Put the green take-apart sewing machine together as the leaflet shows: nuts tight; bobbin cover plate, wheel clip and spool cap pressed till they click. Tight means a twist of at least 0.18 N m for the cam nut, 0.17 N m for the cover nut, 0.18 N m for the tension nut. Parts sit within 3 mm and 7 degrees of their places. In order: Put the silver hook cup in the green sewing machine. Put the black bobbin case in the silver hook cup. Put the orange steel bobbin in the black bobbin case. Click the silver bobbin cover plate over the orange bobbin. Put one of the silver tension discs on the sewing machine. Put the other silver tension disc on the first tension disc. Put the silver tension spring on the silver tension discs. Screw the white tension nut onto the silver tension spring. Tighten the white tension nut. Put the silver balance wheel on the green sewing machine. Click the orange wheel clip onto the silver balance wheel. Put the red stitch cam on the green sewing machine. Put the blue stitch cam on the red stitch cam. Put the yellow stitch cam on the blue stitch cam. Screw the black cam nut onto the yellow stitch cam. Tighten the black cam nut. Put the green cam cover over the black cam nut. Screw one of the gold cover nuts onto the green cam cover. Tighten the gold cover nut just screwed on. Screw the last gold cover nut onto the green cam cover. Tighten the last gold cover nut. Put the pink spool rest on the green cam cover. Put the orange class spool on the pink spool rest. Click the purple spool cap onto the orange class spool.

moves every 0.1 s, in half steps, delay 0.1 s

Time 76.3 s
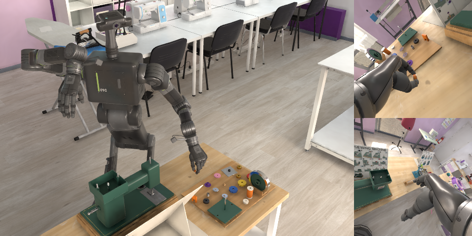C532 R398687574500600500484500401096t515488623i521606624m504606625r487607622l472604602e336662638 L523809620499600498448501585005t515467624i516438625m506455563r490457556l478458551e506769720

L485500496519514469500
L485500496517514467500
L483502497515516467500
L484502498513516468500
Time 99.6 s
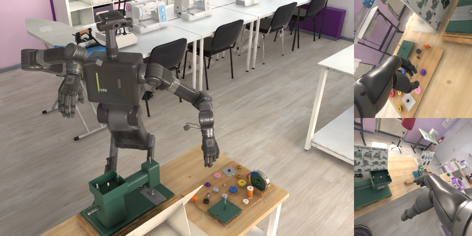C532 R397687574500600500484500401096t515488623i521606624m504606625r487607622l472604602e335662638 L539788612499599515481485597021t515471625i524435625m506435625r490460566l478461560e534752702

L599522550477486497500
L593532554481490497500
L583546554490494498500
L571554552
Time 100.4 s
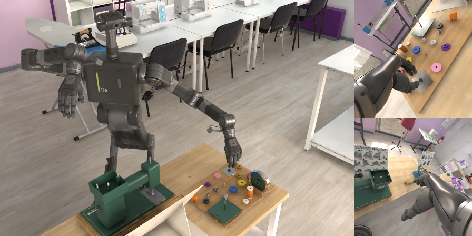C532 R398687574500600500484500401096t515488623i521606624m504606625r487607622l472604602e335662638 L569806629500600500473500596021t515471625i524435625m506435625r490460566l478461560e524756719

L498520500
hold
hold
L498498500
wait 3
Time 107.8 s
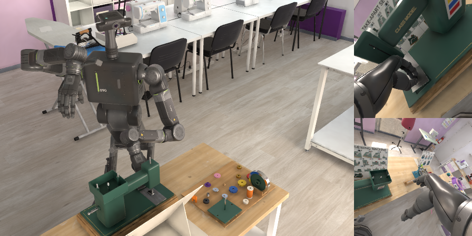C532 R397688574500600500484500401096t515488623i521606624m504606625r487607622l472604602e336662638 L454798589506600500452503588004t513462624i524443625m506444626r490457556l478458551e494777661

hold
Lt503480492i497512495m500510495
hold
L501498504500500498500t503479492
hold
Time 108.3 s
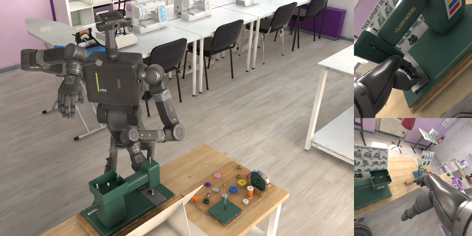C532 R397688574500600500484500401096t515488623i521606624m504606625r487607622l472604602e336662638 L454799589506600500452503588004t514462624i524443625m506444626r490457556l478458551e495777661

Li498513495
hold
hold
Lt504478491
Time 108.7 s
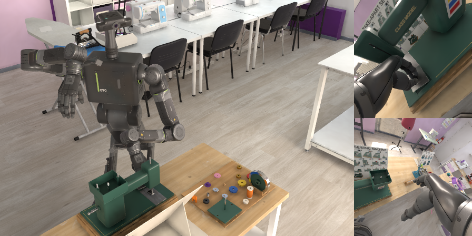C532 R397688574500600500484500401096t515488623i521606624m504606625r487607622l472604602e336662638 L454799589506600500452503588003t514462624i525444625m506444626r490457556l478458551e495777662

hold
hold
L500498502500496500500
L498498502500488498500
L498498502501480496500
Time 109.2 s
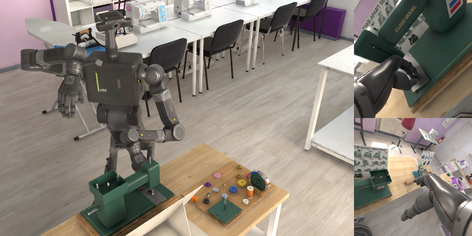C532 R397688574500600500484500401096t515488623i521606624m504606625r487607622l472604602e336662638 L455799589507600500451503587003t514462624i525444625m506444626r490457556l478458551e495777662

L496500503501478494500
L498500502501482496500
L498504502
L500506502t505478491
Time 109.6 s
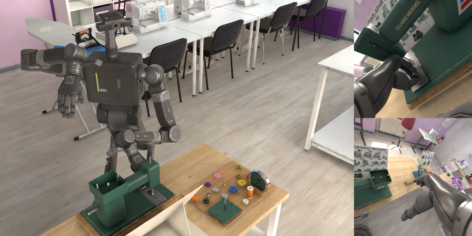C532 R397688574500600500484500401096t515488623i521606624m504606625r487607622l472604602e336662638 L454799589509600502440504580003t514462624i525444625m506444626r490457556l478458551e489778660

L500506502
L498504502
L496502503i496513494
L492500501
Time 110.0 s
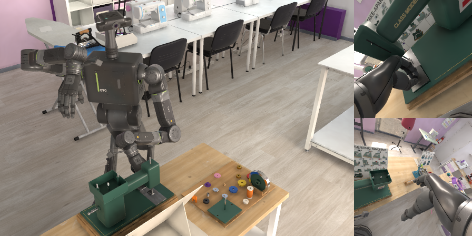C532 R397688574500600500484500401096t515488623i521606624m504606625r487607622l472604602e336662638 L454801589509600502440504580003t514462624i525444625m506444625r490457556l478458551e489778660

L492498501
hold
L498498502499500506500
L500500502499500508500
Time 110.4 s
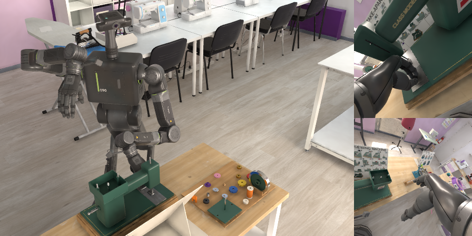C532 R397688574500600500484500401096t515488623i521606624m504606625r487607622l472604602e336662638 L454801589509600502440504580003t514462624i525444625m506444625r490457556l478458551e488778660

L502500502499500508500
L500500502501500506500t506478491
L500500502
L500500502
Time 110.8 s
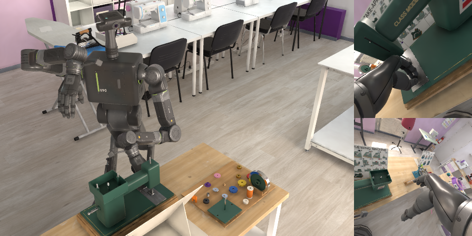C532 R397688574500600500484500401096t515488623i521606624m504606625r487607622l472604602e336662638 L454801589504600502440500580003t514462624i525444625m506444625r490457556l478458551e489779662

hold
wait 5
L500500502
L500502502
L500504502
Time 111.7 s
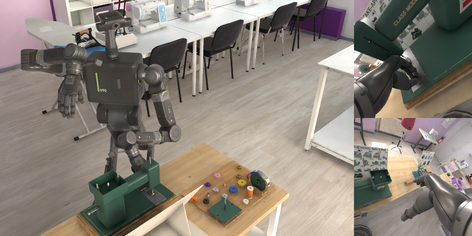C532 R397688574500600500484500401096t515488623i521606624m504606625r487607622l472604602e336662638 L454802589504600502440500580003t515462624i525444625m506444625r490457556l478458551e489779662

L500506502
L500508500
L500510500
L500512502
L500514502
L500516502
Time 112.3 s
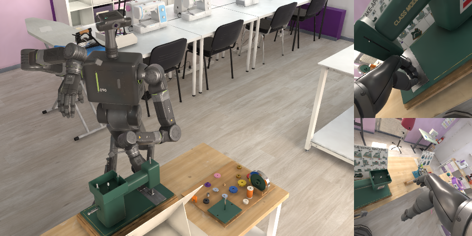C532 R397687574500600500484500401096t515488623i521606624m504606625r487607622l472604602e336662638 L454802589504600502440501580003t515462624i525444625m506445625r490457556l478458551e489779662

L500518502
L500518502
L500520502t503478491i497510497m500511495
L500522500
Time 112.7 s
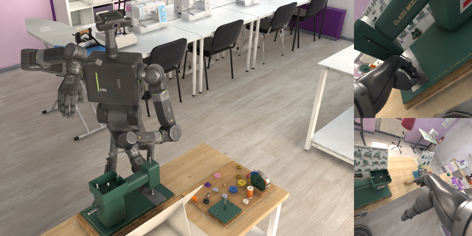C532 R397687574500600500484500401096t515488623i521606624m504606625r487607622l472604602e336662638 L454802589503600502440501580003t514462624i525444625m506444625r490457556l478458551e489779662

L500500498500500500500
L500500500
hold
hold
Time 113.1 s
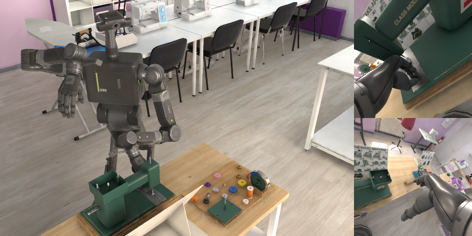C532 R397688574500600500484500401096t515488623i521606624m504606625r487607622l472604602e336662638 L454802589503600502439501580003t515462624i525444626m507445626r490457556l478458551e489779662

hold
hold
L500498500
hold
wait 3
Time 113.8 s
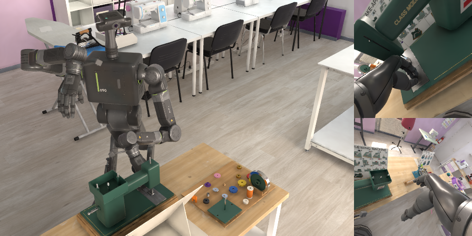C532 R397687574500600500484500401096t515488623i521606624m504606625r487607622l472604602e336662638 L454802589504600502440501580003t515462624i525443626m507445626r490457556l478458551e490779663

L500498502
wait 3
Lt502485495i498507497m499507496
L498500500t500496499i499502499m500502499
L498500500502500500500t500501500i500499500m500499500
Lt500501500i500498500m500498500
Lt500502500i500498500m500498500
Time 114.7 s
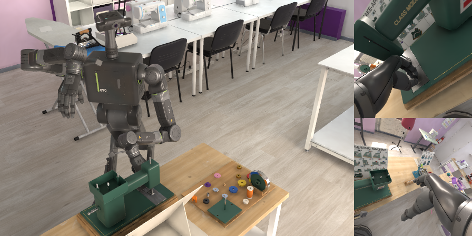C532 R397687574500600500484500401096t515488623i521606624m504606625r487607622l472604602e336662638 L454802589504600502440500580006t514464625i525442626m507443626r490457556l478458551e489779662

Lt500502500i500497500m500498500
Lt501507500i500493500m500492500r500501502l500501501
Lt501508500i500493500m500492499r500500504l501503503
Lt501508500i499493500m500494499r500501504l500501504
L498500502t500506500m500499500r500503504l501502506
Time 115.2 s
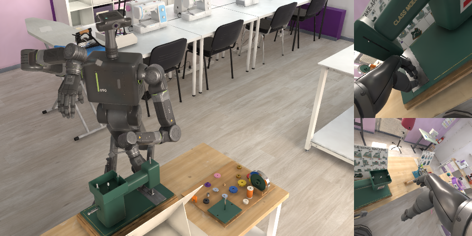C532 R397688574500600500484500401096t515488623i521606624m504606625r487607622l472604602e336662638 L454802589504600503440500580017t515468624i525437625m507437626r490457558l478459552e489779662

Lt500504500i498497500m500501500r500503504
Lt500501500i499498500m500499500r500502506l501501505
Lt500493499i500501500m500501499r500500504l501500502
Lt501486497i500505499m499505498r500499500l500499499
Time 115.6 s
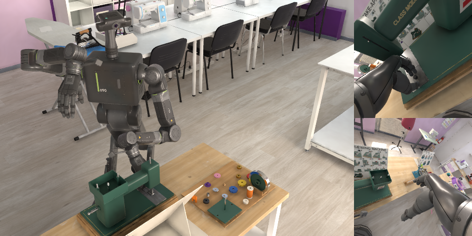C532 R397688574500600500484500401096t515488623i521606624m504606625r487607622l472604602e336662638 L454802589504600503440500580023t515473624i523434625m507435625r490460563l479461558e489779662

L500498502t502478494i499509498m499509497r500500497l501500497
L500494502t502482494i499510498m499508497r500500497l501500497
L500486500t501488496i499506498r500500497l501499498
L500480498t501493498i500504499m500501500r500500497l500500498
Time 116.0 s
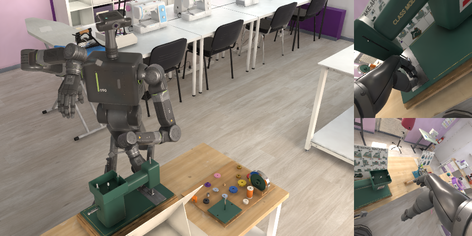C532 R397688574500600500484500401096t515488623i521606624m504606625r487607622l472604602e336662638 L454802590504600503440500580006t516461622i523439624m506441623r490460563l479461557e489779662

L500474498t500497500i500502500m501498502l500500498
L500476502t499514504i501495502m501493503r500500499l500500499
L500478502i501494502r500500505l500500505
Lr500499505
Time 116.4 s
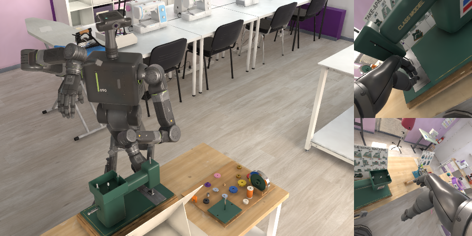C532 R397688574500600500484500401096t515488623i521606624m504606625r487607622l472604602e336662638 L454798589504600503440500580003t516459622i523440624m506440624r490460560l479460554e489779661

hold
Lr500500502
hold
hold
L509496517t500501500i500499500m500499500
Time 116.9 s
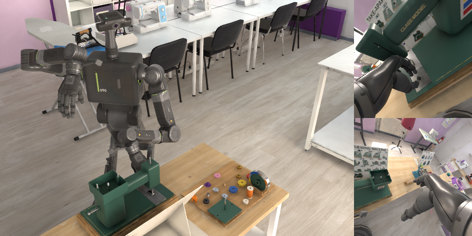C532 R397688574500600500484500401096t515488623i521606624m504606625r487607622l472604602e336662638 L454797589504600503440500580019t515470624i524436625m506436625r490460566l479461560e489778660

L521498533t500507500i500493500m500493500
L540500550496498499500t500510500i500490500m500490500
L556500560494496499500
L575500565491494497500e574488576
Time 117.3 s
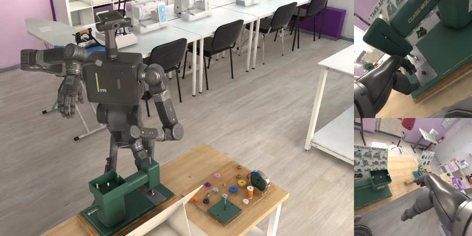C532 R397688574500600500484500401096t515488623i521606624m504606625r487607622l472604602e336662638 L460797596504600501439502579034t515477624i524429625m506429625r490460566l479461560e493779666

L591500565491492497500e588476584
L604502557489490496500e593466589
L613502547487488496500e589456592
L614502533490486498500e582448583
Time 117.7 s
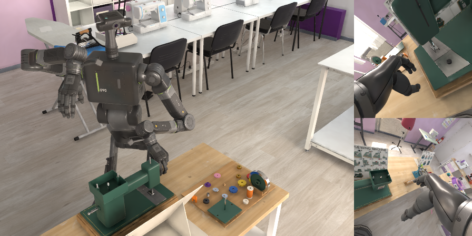C532 R397688574500600500484500401096t515488623i521606624m504606625r487607622l472604602e336662638 L478798608506600494435508575039t515480624i524426625m506426625r490460566l479461560e509775682

L616500520492484499500e570442572
L618502504494484501500e557444558
L618504494496482501500e545452542
L616506480498480502500e534466521
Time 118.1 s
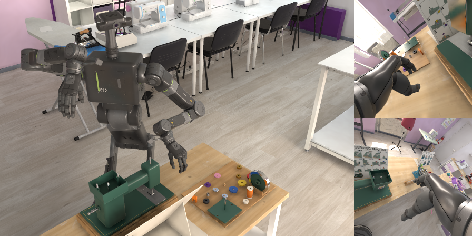C532 R398687574500600500484500401096t515488623i521606624m504606625r487607622l472604602e336661638 L502798611506599489427512567039t515480624i524426625m506426625r490460566l479461560e524764697

L617506472501480504500e527474502
L613508460505478505500e521484481
L610510453507478505500e516488461
L605512443509478505500e512494444
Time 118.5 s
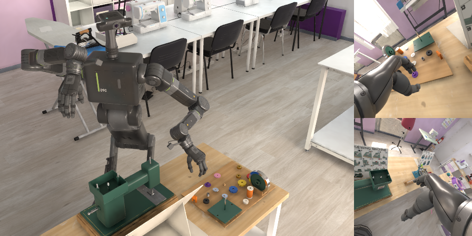C532 R398687574500600500484500401096t515488623i521606624m504606625r487607622l472604602e336662638 L525800604504600492418508556039t515480624i524426625m506426625r490460566l479461560e530758698

L601514436509480505500e510494432
L597518430509482505500e506496420
L588520428507486503500e501496417
L573522432504490501500e494496422
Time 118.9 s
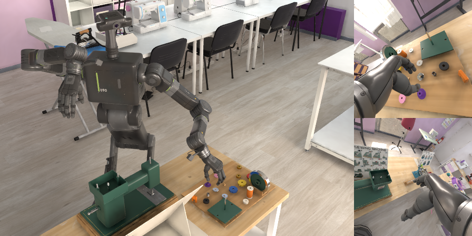C532 R398688574500600500484500401096t515488623i521606624m504606625r487607622l472604602e335662638 L546804592500600499411501545039t515480624i524426625m506426625r490460566l479461560e532757685

L556520441
L534522460
L519524477
L503516491
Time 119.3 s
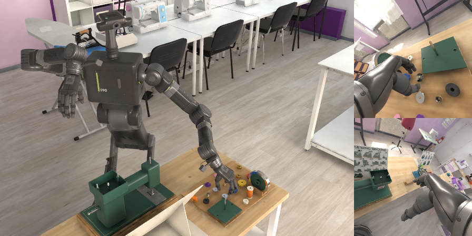C532 R397688574500600500484500401096t515488623i521606624m504606625r487607622l472604602e335661638 L557809581500600500409499542039t515480624i524426625m506426625r490460566l479461560e530756672

hold
hold
L498498502
hold
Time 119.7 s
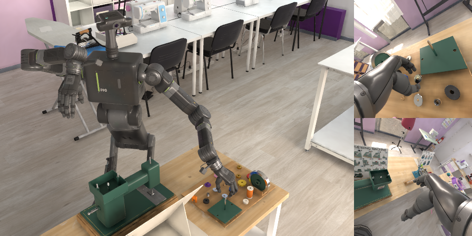C532 R397688574500600500484500401096t515488623i521606624m504606625r487607622l472604602e335662638 L557811580500600500410500543039t515480624i524426625m506426625r490460566l479461560e529757670

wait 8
L496506501
L496516501
L496520501
L498514502
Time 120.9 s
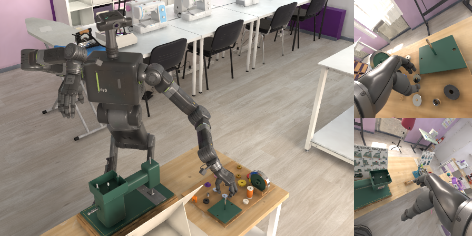C532 R397688574500600500484500401096t515488623i521606624m504606625r487607622l472604602e335662638 L556813580500600500410500543039t515480624i524426625m506426625r490460566l479461560e529758670

L498508502
hold
hold
hold
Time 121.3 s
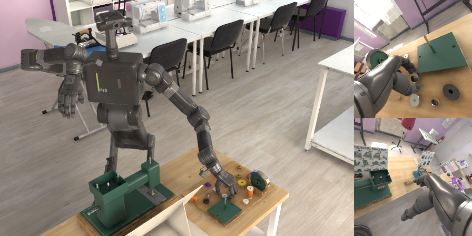C532 R397688574500600500484500401096t515488623i521606624m504606625r487607622l472604602e335662638 L556815580500600500410500543039t515480624i524426625m506426625r490460566l479461560e528758670

Lt500494500i500505500m500505500
Li500511500m500510500
Lt500494500i500510500
Lt500495500i500505500m500504500
Lt500496500i500500499m500499500
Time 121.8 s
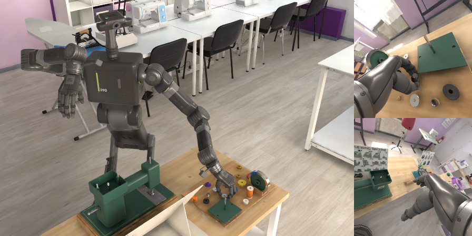C532 R397688574500600500484500401096t515488623i521606624m504606625r487607622l472604602e335662638 L557815580500600500410500543025t515474624i524434626m507434625r490460566l479461560e528758670

Lt500499499i500502499m500501499
Lt500495499i499505499m500504499r500499499l500500499
Lt501491498i499507499m500507498r500500497l500500497
Lt501490497i499507498l501500497
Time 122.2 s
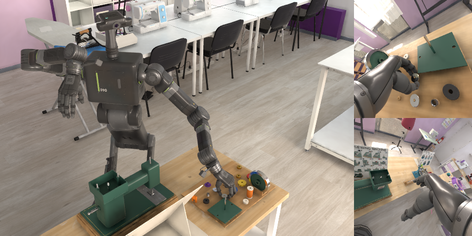C532 R397688574500600500484500401096t515488623i521606624m504606625r487607622l472604602e335662638 L557815580500600500410500543024t515473624i524435625m507434625r490460565l479460559e528758670

Lt501489497i499507498m499507498r500500497
Lr500500497l501499498
Ll500500498
Lm500506498r500500497l500500498
L498494502r500500497l500500498
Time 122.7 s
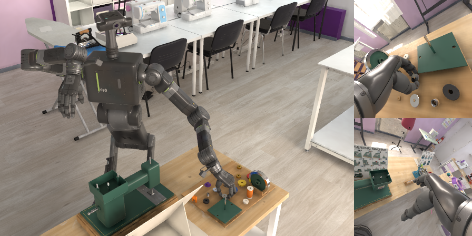C532 R397688574500600500484500401096t515488623i521606624m504606625r487607622l472604602e335662638 L557815580500600500410500543022t515472624i524436625m506435625r491460561l479460555e528758670

L496480501
L491464497500502500500r499499498l500499498
L474446492500510500500
L457436486500518502500
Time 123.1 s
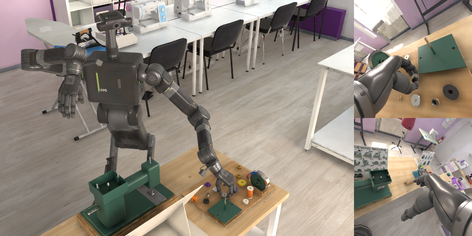C532 R398688574500600500484500401096t515488623i521606624m504606625r487607622l472604602e335662638 L556813580500600500410500543022t515472624i524436625m506435625r491460559l479460554e528758670

L442424481500526502500t500490498r500499499l500499498
L434418478500534502500
L430412478500540502500e525470494
L433416484500540502500i499506499r500499499e525466494
